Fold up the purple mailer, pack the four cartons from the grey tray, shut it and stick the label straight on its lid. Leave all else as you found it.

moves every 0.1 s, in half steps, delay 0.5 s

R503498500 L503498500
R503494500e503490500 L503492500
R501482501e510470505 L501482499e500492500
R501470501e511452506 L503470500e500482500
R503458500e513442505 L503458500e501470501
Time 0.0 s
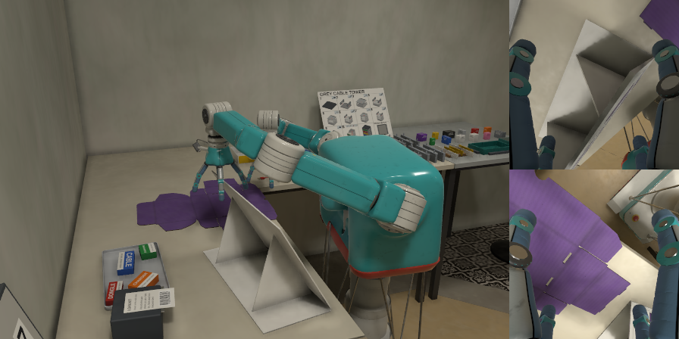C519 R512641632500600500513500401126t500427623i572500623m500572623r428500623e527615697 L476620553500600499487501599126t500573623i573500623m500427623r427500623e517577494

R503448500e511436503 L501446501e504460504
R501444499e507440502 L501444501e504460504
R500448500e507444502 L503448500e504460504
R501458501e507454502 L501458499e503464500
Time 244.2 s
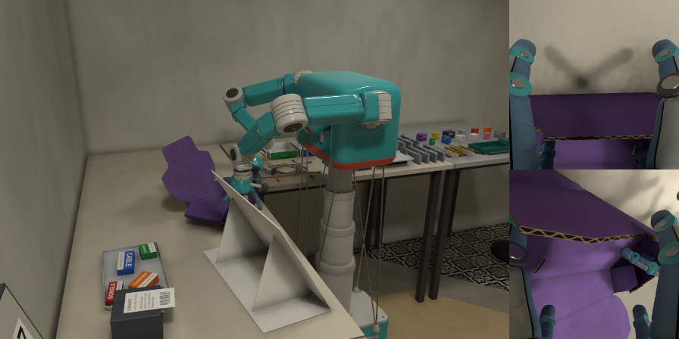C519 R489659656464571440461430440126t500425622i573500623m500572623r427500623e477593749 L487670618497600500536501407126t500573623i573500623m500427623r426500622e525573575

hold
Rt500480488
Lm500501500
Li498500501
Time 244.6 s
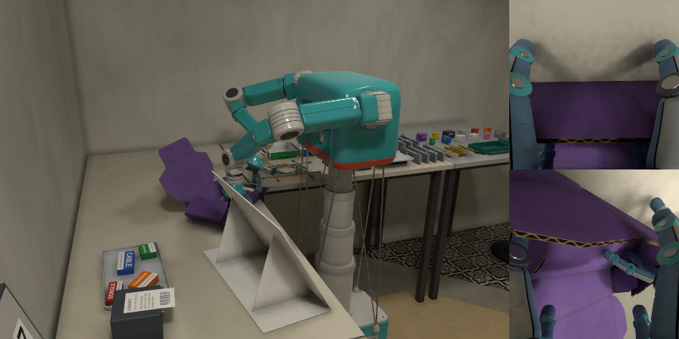C519 R489659656464571440461430440126t500425622i573500623m500572623r427500623e477593749 L481674620498600501536501407126t500573623i573500623m500427623r427500623e524578579

L498514501t500498501r501500500
R500522508t500480488 L498518501m500501500
R497504512 Li497500501
R494482515t500481488 L498518499
R494462515e497470518 Lt500497502i496500501
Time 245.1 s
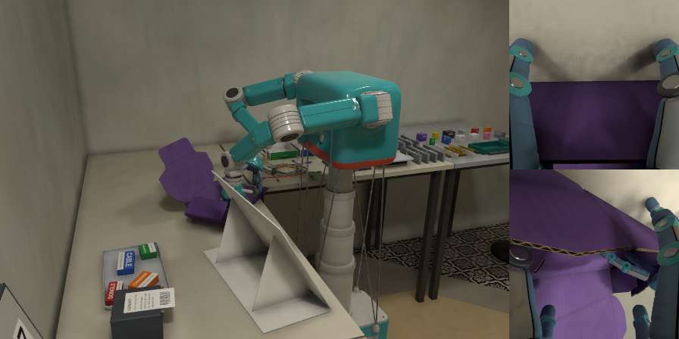C519 R489659657464571440461430440126t500426623i573500623m500572623r427500623e477593749 L481674620497600501536502407126t500574623i574500623m500427623r427500623e524579579

R494452515t500507505 Lt500496502
R499464533t500517510
R507480556t500517510 Lt500495502i495500502m500502501
R506490545t500511505
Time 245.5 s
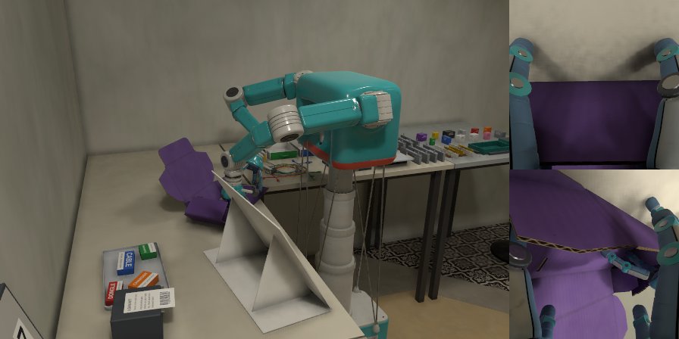C519 R489658658464572440461430440126t500410614i573500623m500572623r427500623e477592750 L481675621498600500536501407126t500575622i575500622m500426623r427500623e524579579

R502496517t500505502 Lt500494502i494500502m500503501
Li494500503r502500501
hold
Lt500493502i493500503
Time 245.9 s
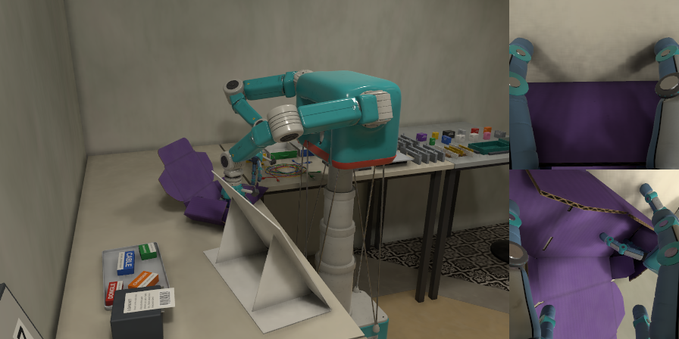C519 R489651664463571440461429441126t500419620i573500623m500572623r427500623e477586755 L481675621497600500536501407126t500575623i574500622m500426622r427500623e524579580

Lm500503502
R496500499
R494502498 Lt500493503i492500503m500504502r502500502
hold
Lt500492503
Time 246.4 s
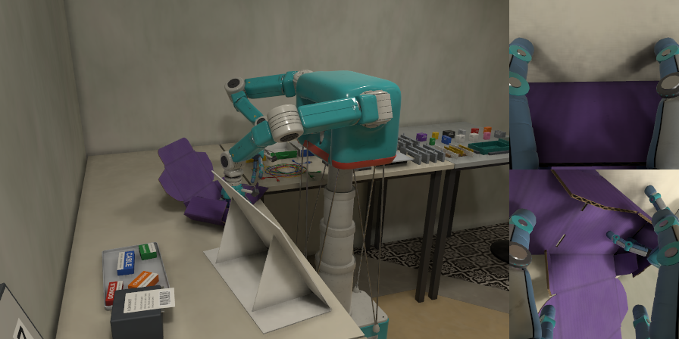C519 R490650668463571439462429441126t500427623i573500623m500572623r427500623e478585761 L481675621498600500536501407126t500574622i574500622m500426622r427500623e524579579

Li492500503r503500501
Li491500503
Rt500504500i510500495m500497500r489500494 Lt500492503
Rt500513504i517500490m500486504r484500491 Lt500491503m500504502
Rt500514504i517500490m500485504r485500491 Li491500504
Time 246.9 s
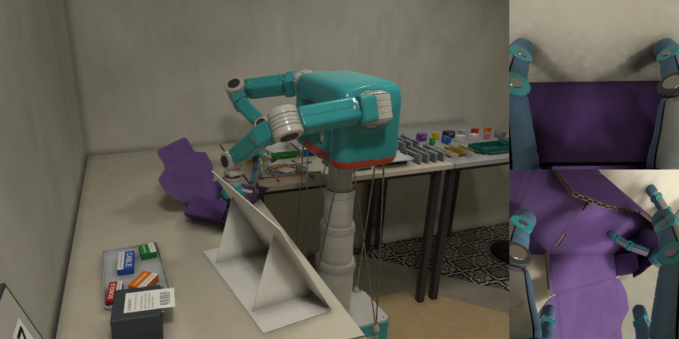C519 R489650668463571439462429441126t500427623i573500623m500572623r427500623e478585761 L481675621497600500536501407126t500574623i574500623m500427623r427500623e524579579

Rt500513502i514500490m500486502r487500490
Rt500508501m500490501 Li490500504m500505502
Rt500506500m500492500
Rt500507499m500492499r497500498 Lr503500501
Rt500507499m500493499 Lt500491503
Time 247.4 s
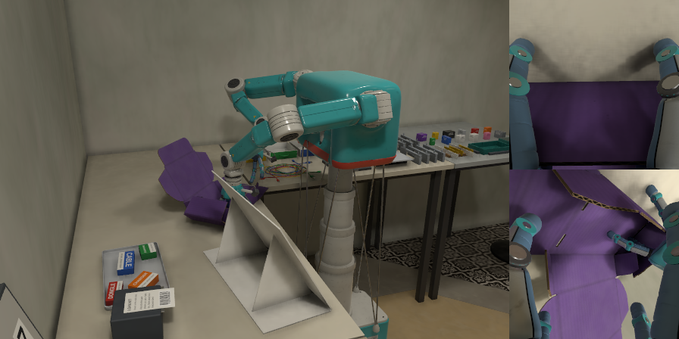C519 R489650668463571439462429441111t500438626i586500616m500563626r414500616e478585761 L481675620497600500536501407126t500574623i574500623m500427623r427500623e524579579

Rt500509498m500494499 Li489500503
Rt500510497m500494498 Lt500490504
Rm500494498
Rm500495498 Lr504500501
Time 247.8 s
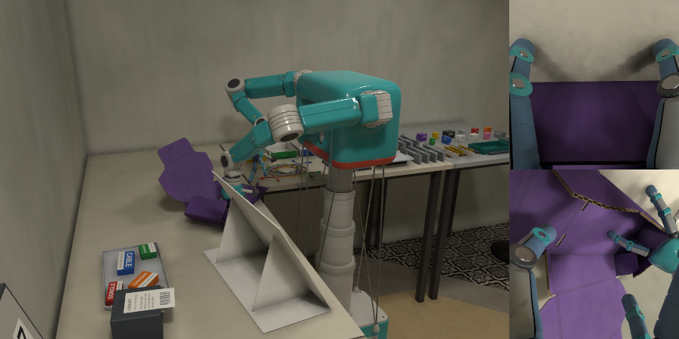C519 R489650668463571439462429441090t500448627i594500610m500551626r406500610e478585761 L481675620498600500536501407126t500574623i574500623m500427623r427500623e524579579

Rm500497499 Lm500505501
R497502510499492496500 Lt500490503
R501512535493474488500 Li490500504m500506501
R497524555484458481500e536464595
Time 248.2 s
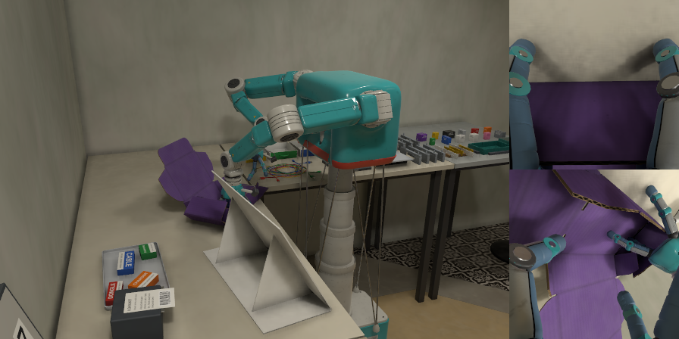C519 R489650668463571439462429441070t500459624i594500610m500543624r406500610e478585761 L481675620498600500536501407126t500573623i573500623m500427623r427500623e524579579

R488534559481454478500 Lm500506502
R476540541483458481500 Lt500490503
R463544506488468484500
R457538474495480488500 Lm500505503
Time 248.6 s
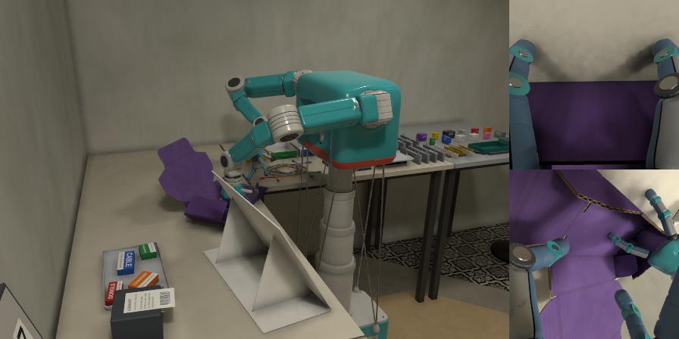C519 R489651671472571435464429439066t500461623i594500610m500540623r406500610e480583768 L481675620498600500536501407126t500573623i573500623m500427622r427500623e524579580

R465522455497490495500 Lr504500502
R475506449
R478500450 Lm500506503
R482500460
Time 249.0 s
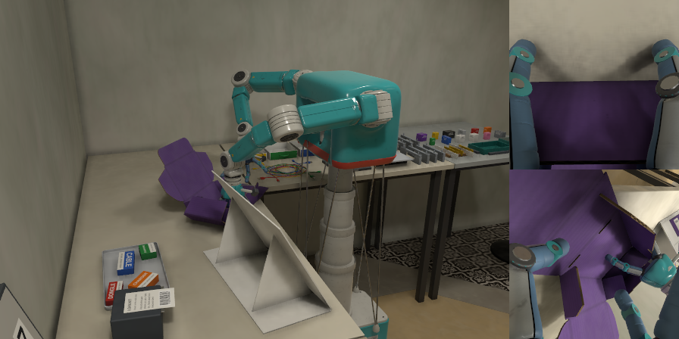C519 R485660680502564423474426438066t500461623i594500610m500540623r406500610e484579777 L481675620498600500536501407126t500572623i573500623m500427622r427500623e524579580

R489500478 Li490500503
Lm500506502
hold
hold
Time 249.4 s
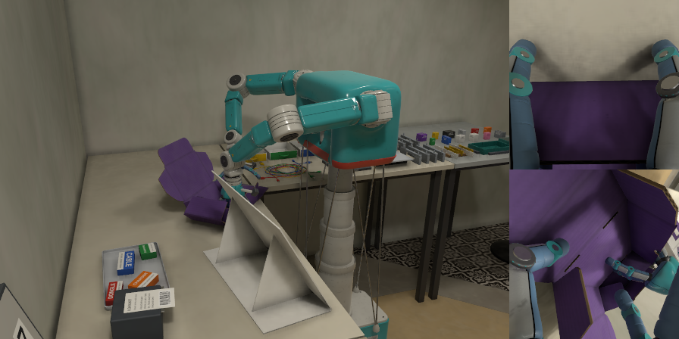C519 R479663669507562422475426438066t500461623i594500610m500540623r406500610e479581765 L481674620498600500536501407126t500572623i573500623m500427623r427500623e524579579

R508492494499502498500
R518488488496504499500
R521490483495508505500
R521494483493510511500 Li491500503r503500502
R516500488494508515500r502500501
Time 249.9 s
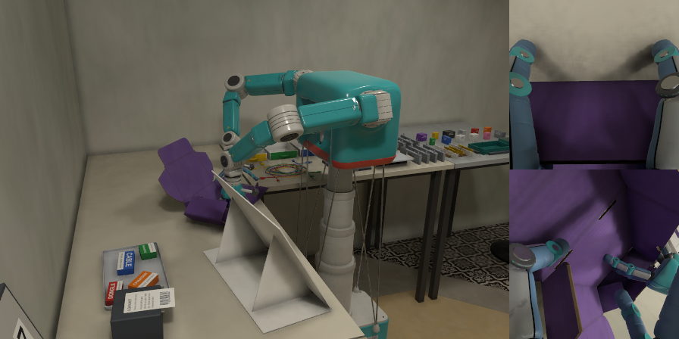C519 R478663666507562422475426438066t500461623i594500610m500540623r406500610e478581763 L481674620498600500536501407126t500573623i572500623m500427623r427500623e524579579

R507504491495506519500r503500502 Lt500491502
R504508493495504519500r504500502 Lm500506502
R504508493495506519500r503500503
R499508487497514520500
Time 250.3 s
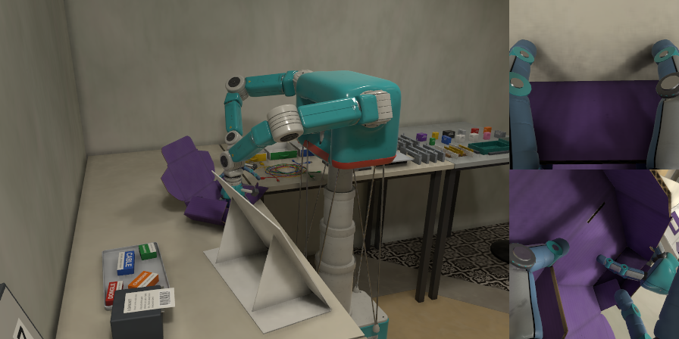C519 R482661664502560420473423442066t500461623i594500610m500540623r405500609e480587766 L481674620498600500536501407126t500572623i572500623m500427623r427500623e524579579

R495506480499522518500r501500502 Lt500492503
R494502478499526512500r501500501e511546482
R493500481499526504500e506534479 Lr504500501
R493498488500516500500i499500501e504522485
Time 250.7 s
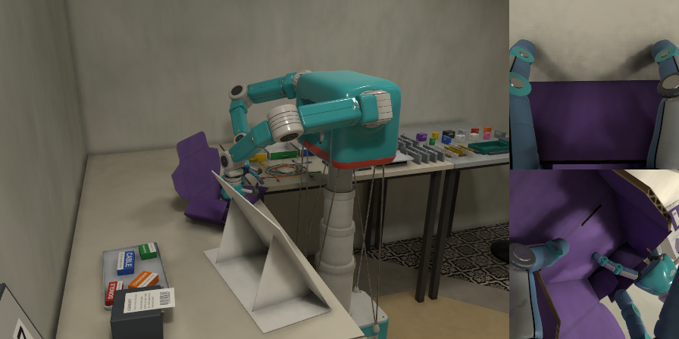C519 R483662662490556418481418446066t500461623i594500610m500540623r407500610e485598770 L481674621498600500536501407126t500572623i573500623m500427623r427500624e524579579

Ri499500502r501500500 Lt500493503m500505502
Ri497500504
Rr502500500
Ri494500505r501500500 Lr503500501
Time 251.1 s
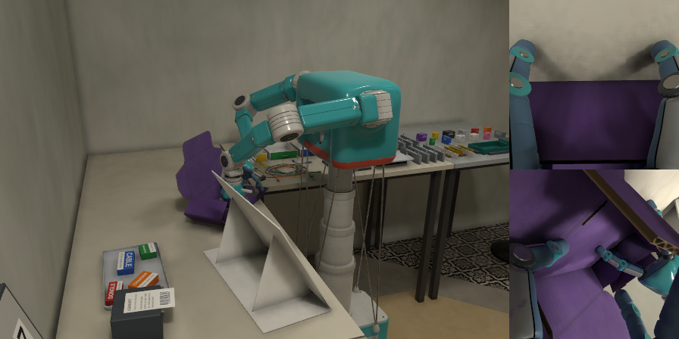C519 R482664659473553420482415450066t500461623i595500609m500540623r406500610e487606768 L481674621498600500536501407126t500572623i572500623m500428623r427500624e524579579

Li492500503
R497502497 Lt500494502
hold
R495502495
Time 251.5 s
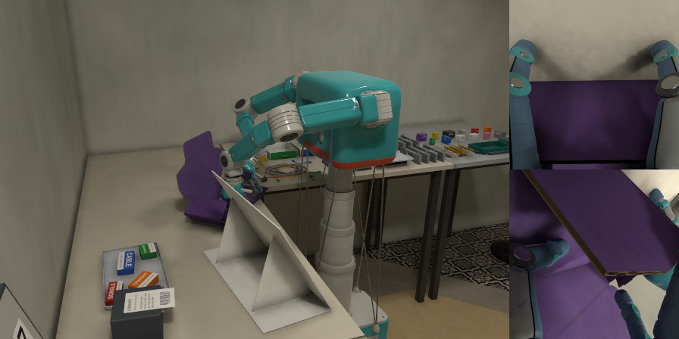C519 R482663658467553422478415451066t500461623i595500609m500540623r407500610e488609767 L481674621498600500536501407126t500572624i572500623m500428623r427500623e524579580

R493502488
R492504485501500502500
R493508488i503500497r499500501
R494512490r502500503 Lt500495502i493500503m500504501
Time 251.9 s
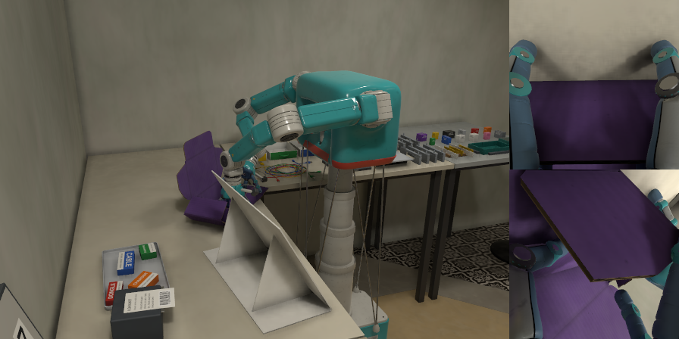C519 R482663658467553422479415451066t500461623i592500612m500540623r408500610e488609767 L481674621498600500536501407126t500572624i572500623m500428623r427500623e524579580

R496514493i502500498 Lt500495501
R497512495t500499500i498500501r508500507 Lm500503501
Rt500496501r509500508 Li493500502
Rt500493501i496500502
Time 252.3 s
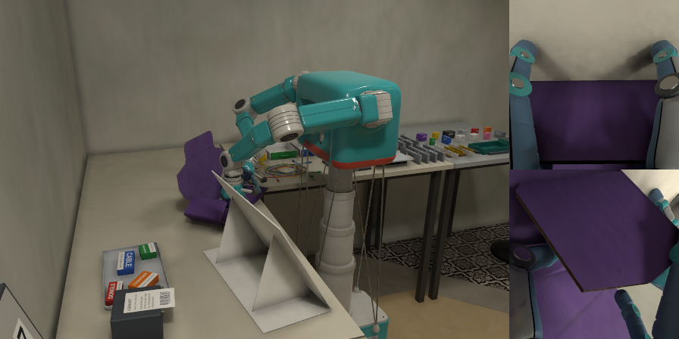C519 R481664657467553422479415451066t500461623i592500612m500540623r407500610e487610765 L480674620498600500536501407126t500572624i572500623m500428624r427500623e524579579

R497508495 Lt500495502
Lm500502501
Lt500496502i494500502
hold
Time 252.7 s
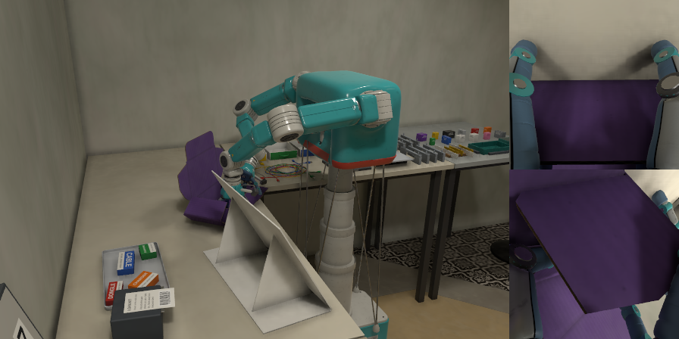C519 R481665656466553422479415451063t500463622i595500609m500540623r403500608e488611765 L480674620498600500537501407126t500572623i572500624m500428623r427500623e524579579

hold
R497510495 L509506498t500492500i491500500m500507500r508500500
R497512495 L513488497t500488500i488500500m500512500r513500500
L518450501t500489500i489500500r512500500
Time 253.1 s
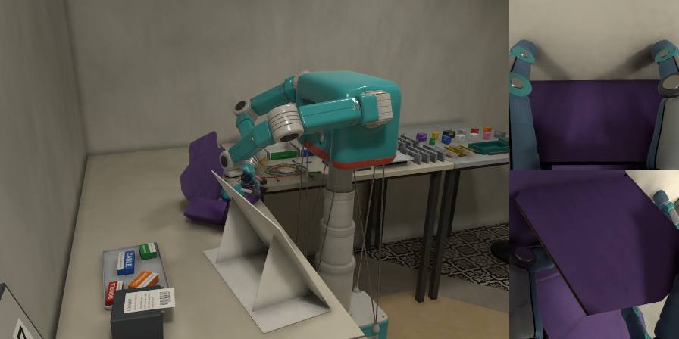C519 R481665656466553423479415451063t500463623i591500611m500540623r405500610e488611765 L480674620498600500537501407126t500572623i572500623m500428623r427500623e524579579

Rt500493502i501500501e502504501 L519412507t500492499i490500499m500510499r511500499e507430481
Rt500489502i498500503r505500504 L508396510t500494500i490500500m500511500r511500500e510424486
Rt500486502 L495402509500504500500t500495500i491500500m500509500r505500500e507438496
Rt500482501i499500502 L486434506497526503500t500495500i495500500m500505500r506500500
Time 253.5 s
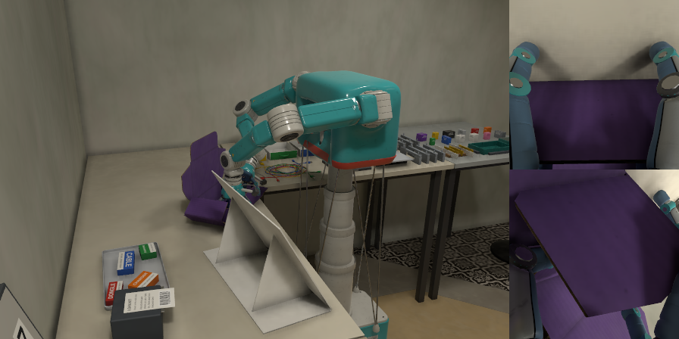C519 R481665656466553422479415451062t500464622i591500611m500540623r406500611e488611765 L481674620498600500536501407123t500568624i567500624m500432624r431500623e524578579

Rt500479500i502500499 L479470507494550507500t500495500i500500499m500500499r501500500
Rt500476499i504500496 L478486506493560509500t500490500i479500498m500521498r523500498
L476486506493560509500t500501500i499500500m500501500r502500500
L478486504492558508500t500498500i495500500m500505500r505500500e497492510
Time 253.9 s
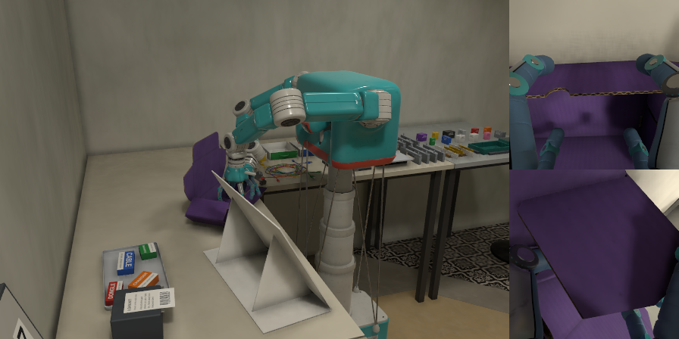C519 R481665656467553422480415451062t500465623i592500611m500540623r408500612e488611765 L484656622497600501535502406097t500556623i554500623m500446623r446500623e526566575

Rt500497501i504500496 L478486504491560510500t500501499i508500500m500492500r491500500e497490510
Rt500496502 L478484506493560511500t500499500e499496504
Rt500495502 L478486504493560509500i505500500m500495500r495500500
Rt500490503i501500499r503500503 L472484496495560511500
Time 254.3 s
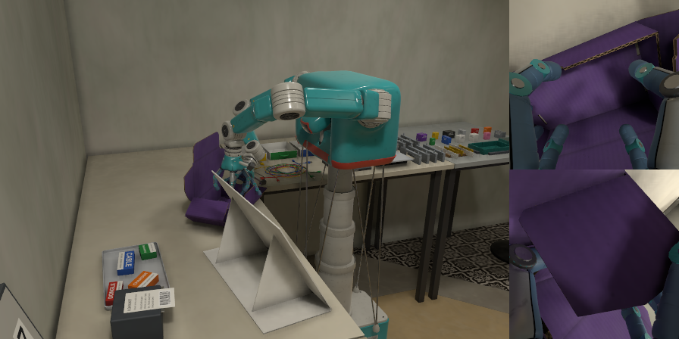C519 R481665656466553422480415452063t500463622i596500608m500540623r408500612e488611765 L478648623491600499494498400076t500548624i541500623m500459623r459500623e526561576

R500508500t500485502i499500501 L464484486500554516500
Rt500480502r502500502 L457488459509526519500e517506461
L453492435519496520500
L453500421528476520500
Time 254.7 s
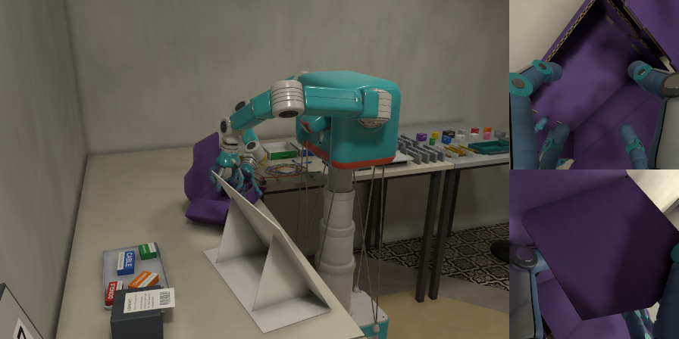C519 R481666656467553422480415451060t500466622i599500606m500540623r409500613e488611765 L473646625484599498450491414084t500549623i548500623m500452623r451500623e525560577

Rt500493500 L453508414532464521500
Rt500490500i502500498 L457524416530460519500
Rt500487499i503500497 L464534426527466516500
Rt500483499i504500496 L479524455516480511500
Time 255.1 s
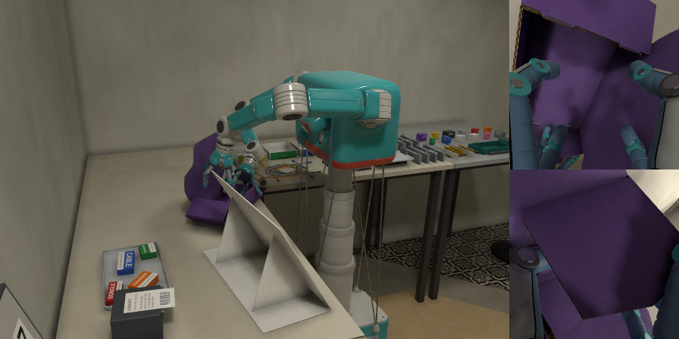C519 R481665656467553422480415451061t500465623i598500607m500540623r409500613e488611765 L464643617471595509435487425085t500549624i549500623m500451623r451500623e529562569

Rt500479500i501500499
Rt500476501i499500501 L500498500
L502498501
hold
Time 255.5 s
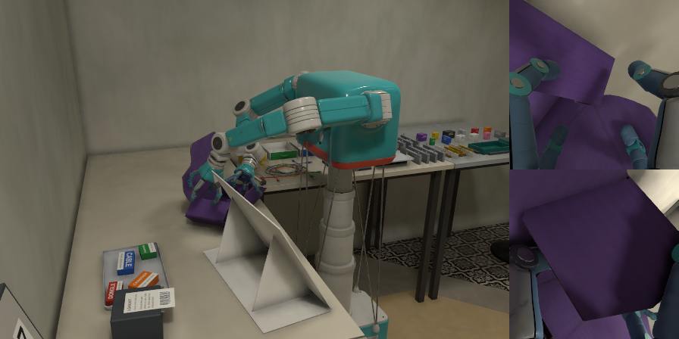C519 R481666656467553422480415451061t500466622i599500606m500540623r408500612e488611765 L454648599455587519458499409085t500549624i549500623m500451623r451500623e536571558

Rt500496503i500500499
Rt500495505 L500504494501498496500
Rt500493505i499500500 L498518479501496488500
Rt500487505i501500499r504500503 L497530474502498486500e491526510
